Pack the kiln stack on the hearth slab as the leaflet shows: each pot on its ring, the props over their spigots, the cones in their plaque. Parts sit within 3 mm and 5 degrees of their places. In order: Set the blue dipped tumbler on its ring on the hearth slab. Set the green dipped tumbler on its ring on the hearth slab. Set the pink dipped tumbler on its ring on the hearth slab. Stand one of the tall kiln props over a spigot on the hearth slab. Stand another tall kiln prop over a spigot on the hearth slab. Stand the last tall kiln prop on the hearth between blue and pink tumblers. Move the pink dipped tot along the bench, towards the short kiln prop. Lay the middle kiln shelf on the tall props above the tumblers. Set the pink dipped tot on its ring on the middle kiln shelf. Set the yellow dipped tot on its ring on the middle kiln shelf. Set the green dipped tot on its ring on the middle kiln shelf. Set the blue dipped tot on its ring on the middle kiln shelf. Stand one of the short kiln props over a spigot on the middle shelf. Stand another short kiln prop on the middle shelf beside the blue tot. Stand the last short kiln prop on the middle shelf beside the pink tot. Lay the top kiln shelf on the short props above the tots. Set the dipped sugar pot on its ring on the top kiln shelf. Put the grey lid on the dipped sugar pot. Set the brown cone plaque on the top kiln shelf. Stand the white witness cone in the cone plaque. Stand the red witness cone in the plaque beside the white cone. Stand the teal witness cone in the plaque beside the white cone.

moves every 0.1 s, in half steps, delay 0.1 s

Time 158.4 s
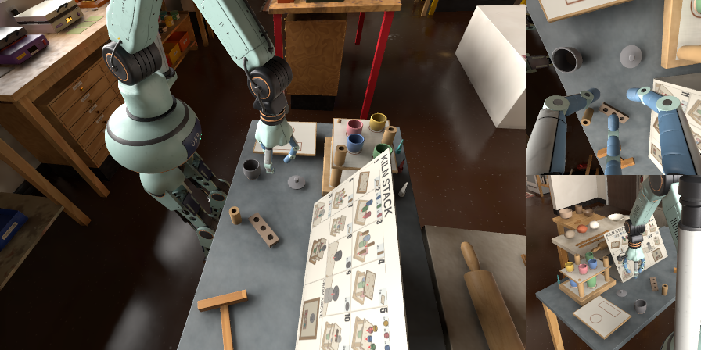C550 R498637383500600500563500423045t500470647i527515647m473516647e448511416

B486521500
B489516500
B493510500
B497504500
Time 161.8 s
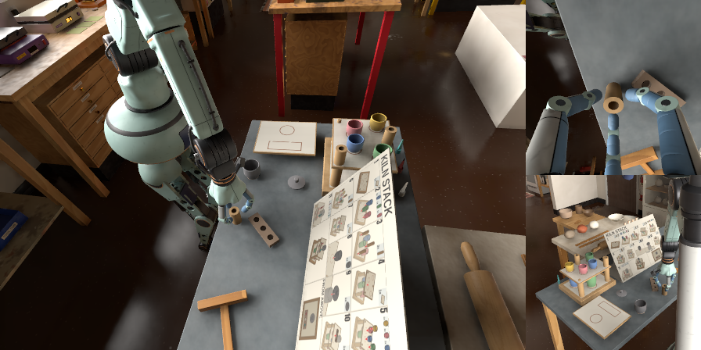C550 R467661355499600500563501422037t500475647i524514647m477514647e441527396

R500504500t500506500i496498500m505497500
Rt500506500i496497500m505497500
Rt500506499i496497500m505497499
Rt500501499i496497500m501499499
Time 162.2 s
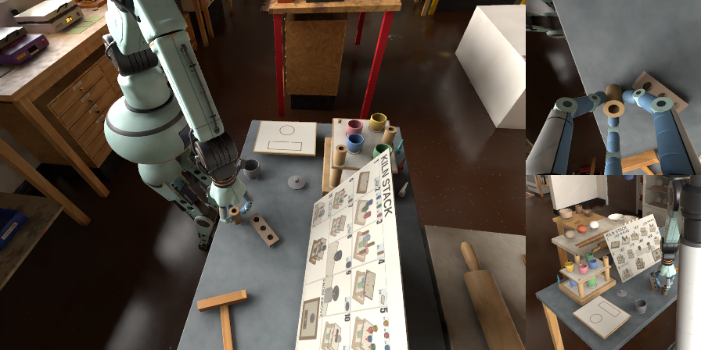C550 R467662355499600500563501422026t500481647i520511647m481511647e442527396

Rt500504498i497499499m504497498
Rt500507497i493496497m509494496
Rt500508497i492496496m510494496
R500496500
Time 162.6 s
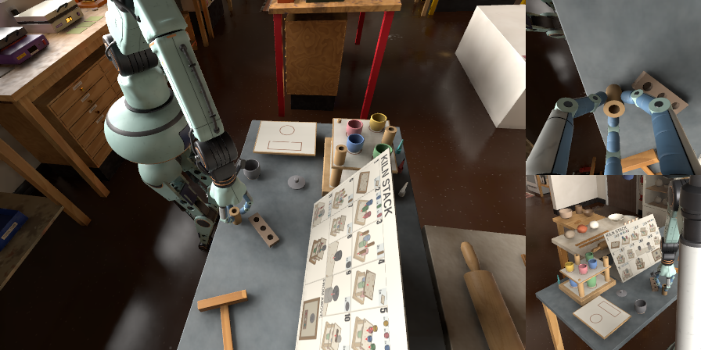C550 R467662355499600500563501422024t500482647i518511647m482511647e442528396

R503482503
R510464507
R528454523
R548452540500502500500
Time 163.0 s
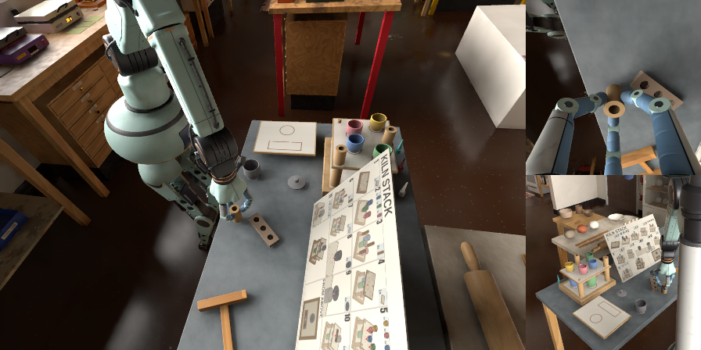C550 R469657356500600500563500422024t500482647i518511646m482511647e441523400

R567456552500504500500
R578460560500504500500
R581466563503504500500
R582466564501504499500
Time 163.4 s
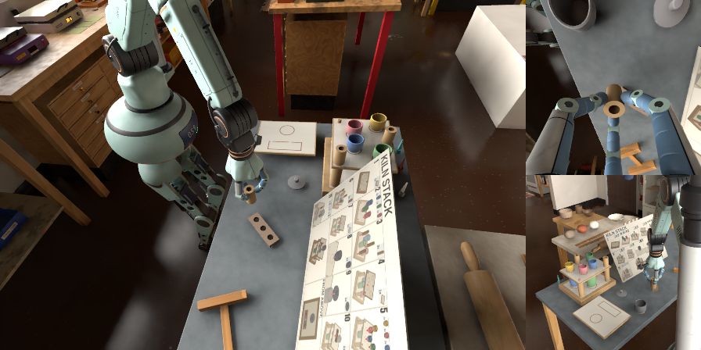C550 R484648368499600500561500420024t500482647i518511646m482511647e446519410

R582466564500504500500t500508497i492495496m511493495
R580468564500506500500t500507497i493496496m509494495
R580466564501506499500
R578466563501504499500i493496497m509494496
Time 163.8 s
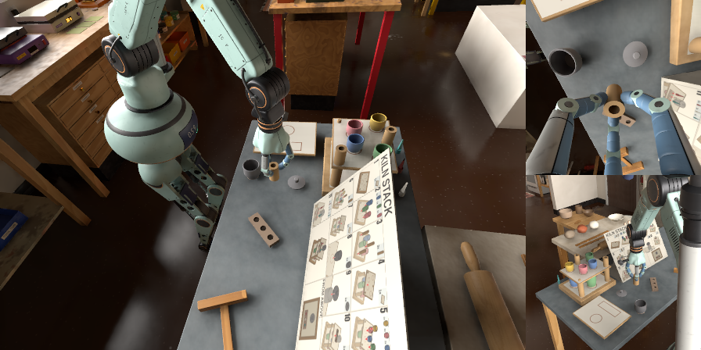C550 R502640383499600500557500418024t500482647i518510646m482511647e451518420

R581466563501504499500
R581468563501504499500
R581468563501504499500
R580468564500504500500
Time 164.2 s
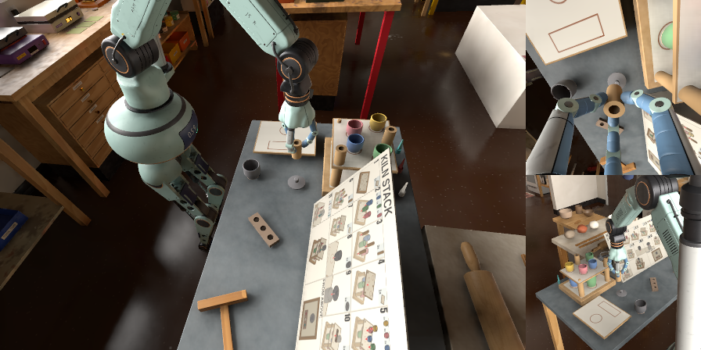C550 R519633397500600500555500416024t500482647i518511646m482511647e457519427

R580466564501504501500m510493495
R581466563501504499500
R581470563501504499500t500508497i492496496
R578474563500504500500i491495496m512492495
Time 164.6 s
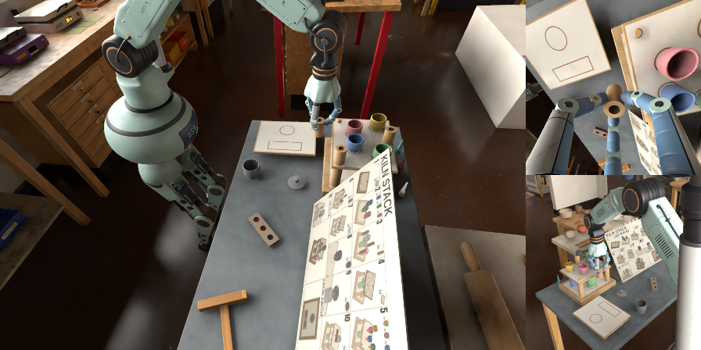C550 R537625411500600500552500415024t500482647i518511646m482511647e464525434

R574482559500504500500t500509496i489494495m513492494
R561494549501504499500i490494495
R538510530m512492494
R517522511t500508497i492496496m511493495
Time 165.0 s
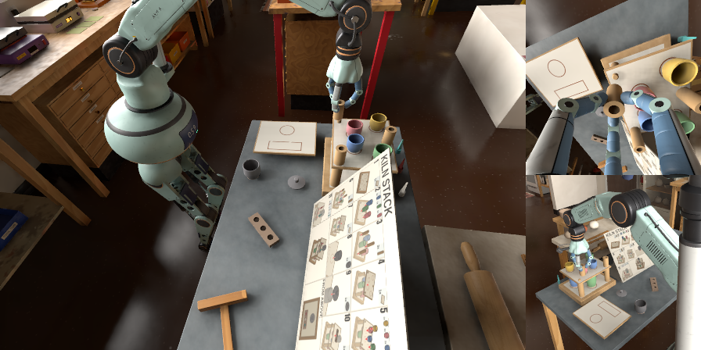C550 R552622423499600501549501413023t500482647i518510646m482511647e471533438

R506522503t500507497i493496497m509493495
R501512501m509494496
Ri493497497
R500502500
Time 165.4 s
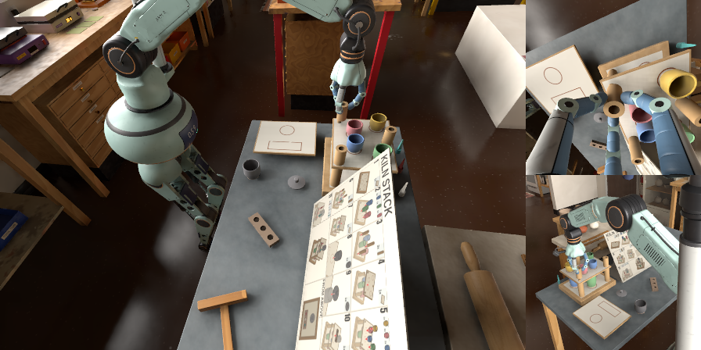C550 R553626424500600501549501413024t500482647i518510646m482511647e472535438

hold
hold
R497502503499500501500
R496504507496500504500
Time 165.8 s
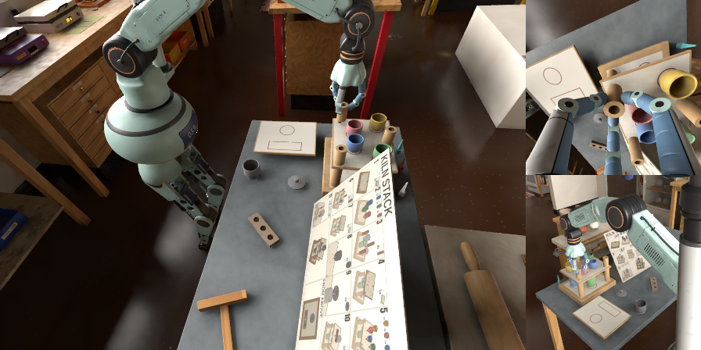C550 R553626424500600501549501413024t500482647i518511646m482511647e473535438

R496504507
R499502504497500503500
hold
hold
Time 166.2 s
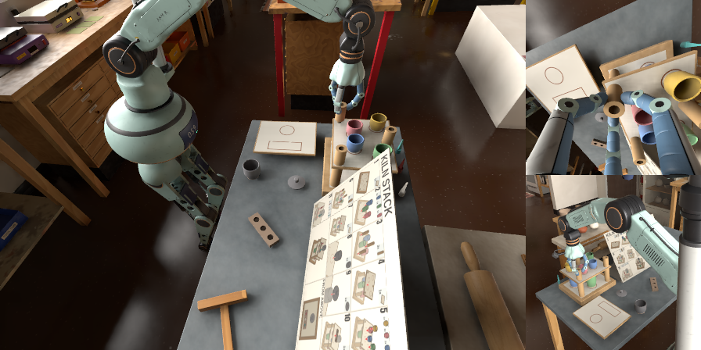C550 R552627425497600498549500413024t500482647i518511646m482511647e473536439

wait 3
Ri494496497m510493495
hold
R499502501
R499508501
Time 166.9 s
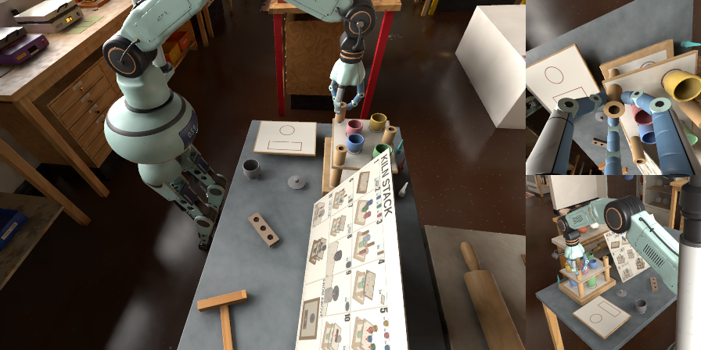C550 R552627425497600498549500413024t500482647i518511646m482511647e473536439

R500510500
R500512500
R500510500
R500510500
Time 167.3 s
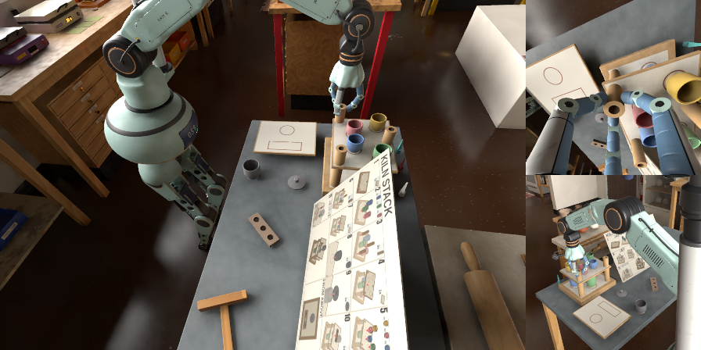C550 R552629425497600498549500413024t500482647i518511646m482511647e474537439

R500508500
R500506500
R500500500t499507497i493496497m512493494
hold
hold
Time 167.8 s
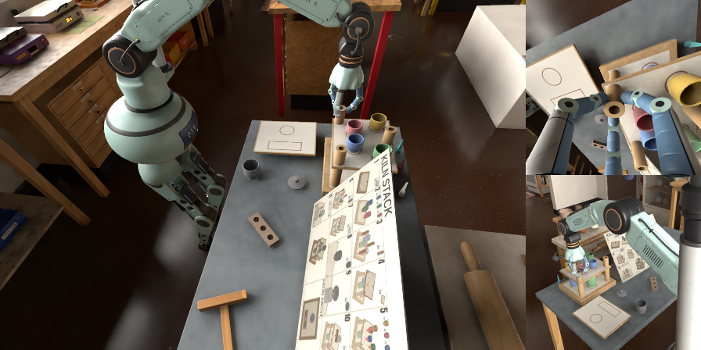C550 R552630425497600498549500413023t500482647i518510646m482511647e474537439

Rt499507497m510493495
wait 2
Rt500504499i496498499m506496498
Rt500501500i499500500m501500500
Rt500498500i502501500m498501500
Rt500496500i504502500m497502500
Rt500495500i504502500m496502500
R501500499
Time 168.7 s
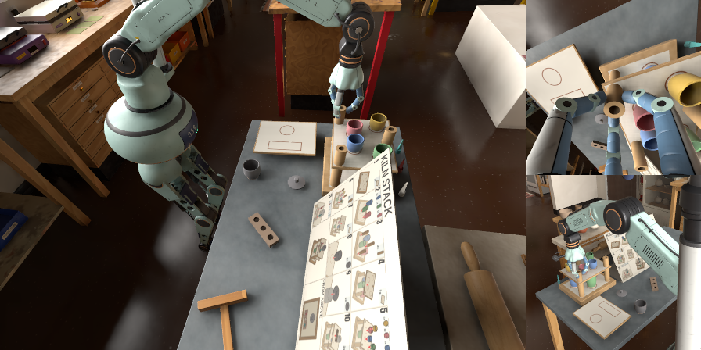C550 R552630425497600498549500413031t500478647i522512646m479513647e474537439

Rt500496499i499500500m499500499
R500500500i499500500
R500490500t500496499i501501500m498501499
R500472500t500497500i502501500
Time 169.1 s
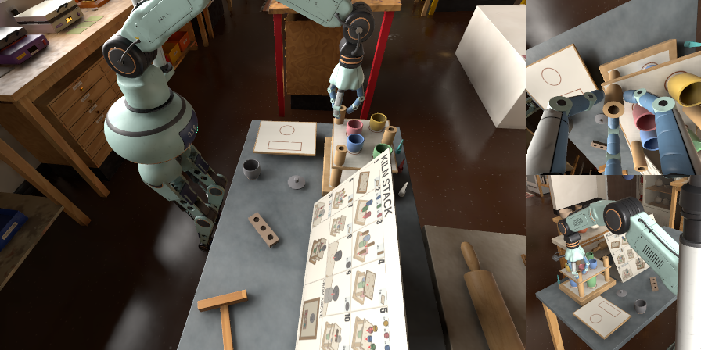C550 R552630425497600498549500413035t500474646i522513646m478513646e474537439

R497454500500496500500m498501500
R493446499499488499500
R487454496497480497500i501500500
R482478496496472496500
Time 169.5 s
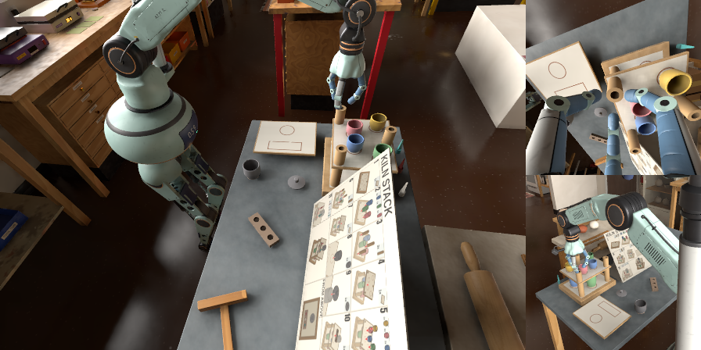C550 R551619425499600497556498417039t500472646i524514646m476514646e470531440

R477494495496464496500
R477500495496464496500
R479502494494464495500
R479502494494464495500
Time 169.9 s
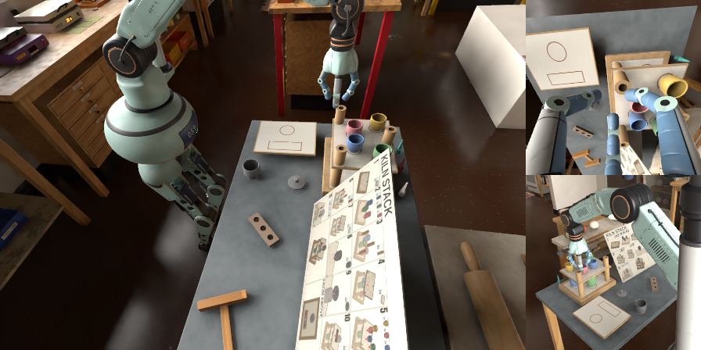C550 R546619423504600493576493436039t500472646i524514646m476514646e465524441

R477500495496464493500
R477500495497464494500
R476504494497464494500
R479508494498466493500
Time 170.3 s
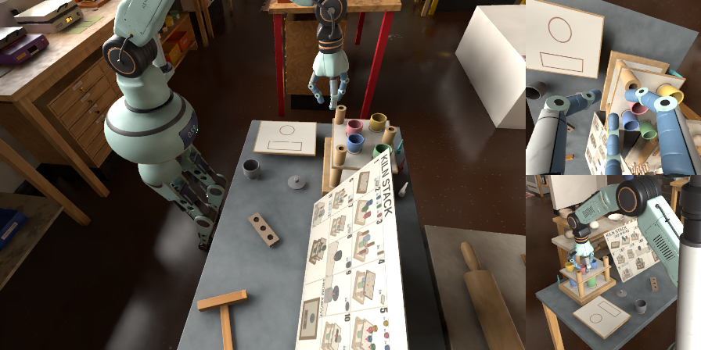C550 R541619422511599492590487459039t500472646i524514646m476514646e459518441

R477510495498464493500
R477516495498464493500
R477518492498466493500
R477522492500464492500
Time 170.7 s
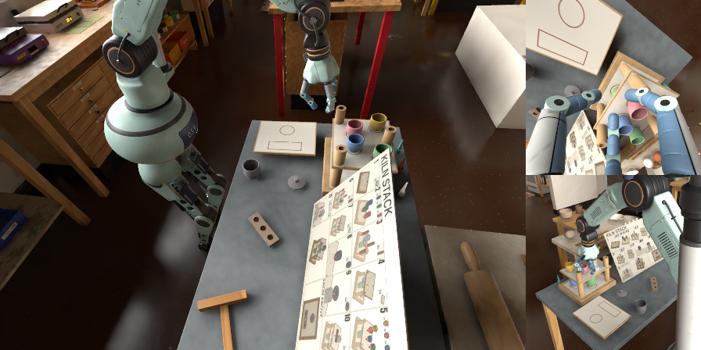C550 R536623421518598495597482485039t500472646i524514646m476514646e454514440

R477522492500464492500
R477522492501464493500
R477522495501464493500
R479522494501464493500
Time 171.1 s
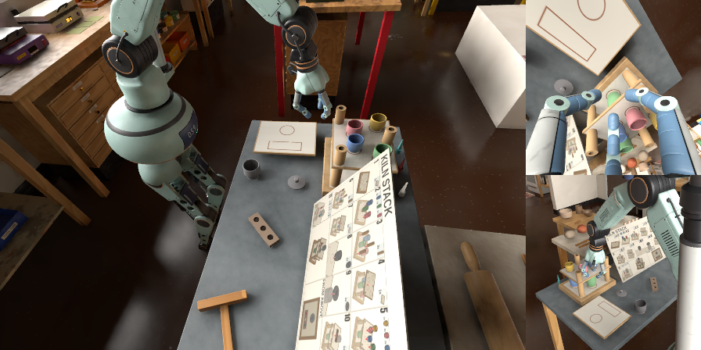C550 R532628419524597501596476512039t500472646i524514646m476514646e452512437

R479522494501464493500
R477522492503466494500
R479520494504466493500
R479520494504464493500
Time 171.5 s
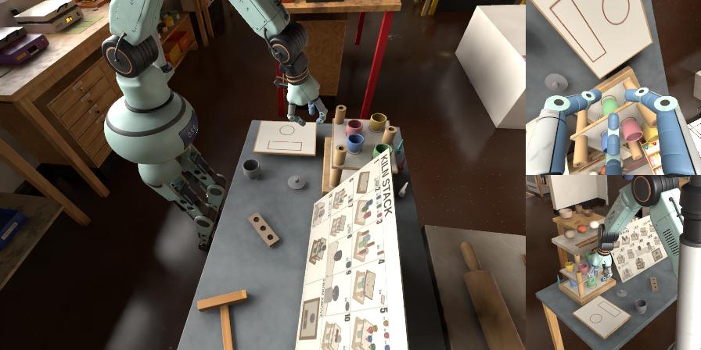C550 R527632418528595510588470536039t500472646i524514646m476514646e451512433

R477522492504464493500
R480522492505464494500
R480524492504464496500
R479524494504464496500
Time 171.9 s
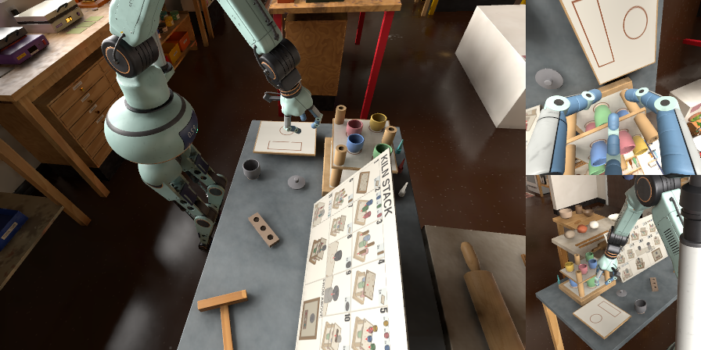C550 R523637417528594521574465557039t500472646i524514646m476514646e452515429

R477522492505464494500
R479522494507464496500
R479522494507464496500
R480524492507464496500
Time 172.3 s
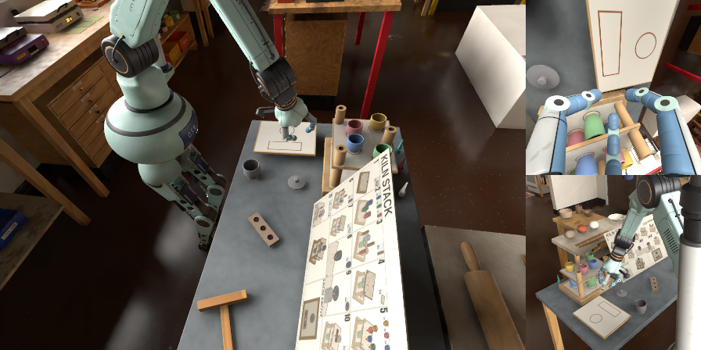C550 R518642416524591533554459573039t500472646i524514646m476514646e454519423

R480522492507464496500
R479522494507464496500
R480522492507464498500
R480522492507464498500
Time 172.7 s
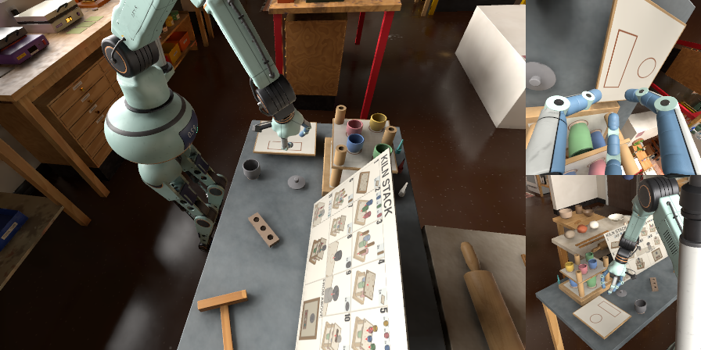C550 R513647414516589543531454583039t500472646i524514646m476514646e456524417

R480524492507464498500
R479524494508464500500
R483522495508468500500
R486520495506472500500
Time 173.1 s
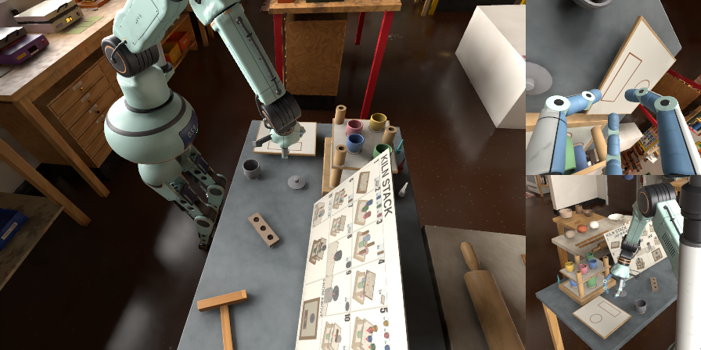C550 R508652413505586551508449585039t500472646i524514646m476514646e460531412

R487518496503478500500
R491518497503484500500
R496516499503490500500
R499512499
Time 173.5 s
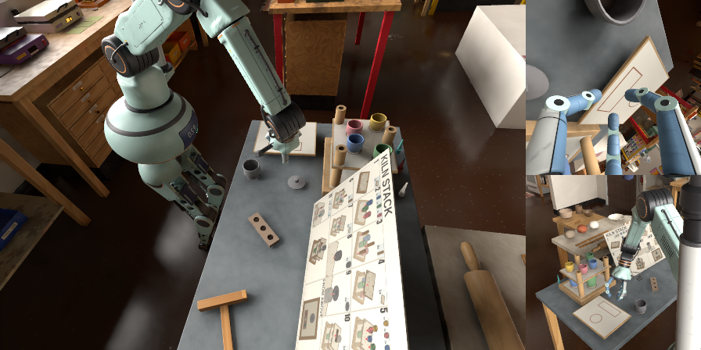C550 R506656412498584554497446584039t500472646i524514646m476514646e462536410

R499506499
hold
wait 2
Rt500503501i500500501m500500501
Rt500516502i494498502m505497502
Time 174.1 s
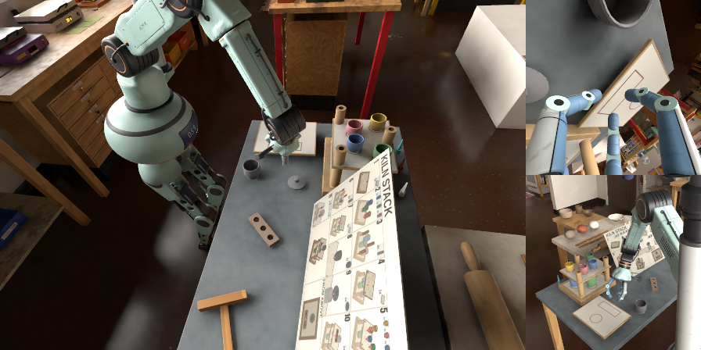C550 R506656412498584553497446584039t500472646i524514646m476514646e462536410

Rt500536498i498502508m501499508
Rt500551487i492500508m505496508
Rt500544483i492499505m506495505
Rm507495501
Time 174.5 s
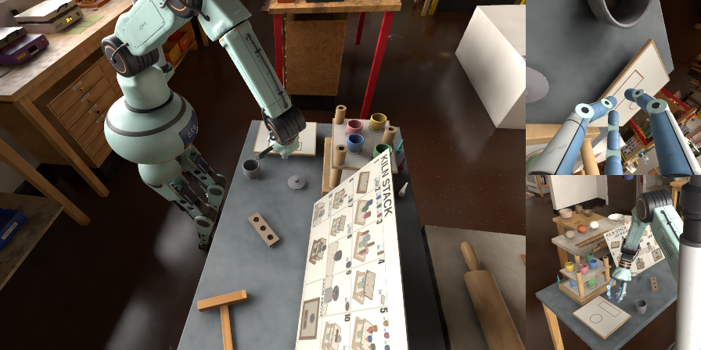C550 R506656412498584553497446584029t500515642i521516655m477513655e462536410

Ri495498500
Rt500502498i497499499m503499499
Rt500495504i491493490m510495491
Rt500483510i497495475m507497477
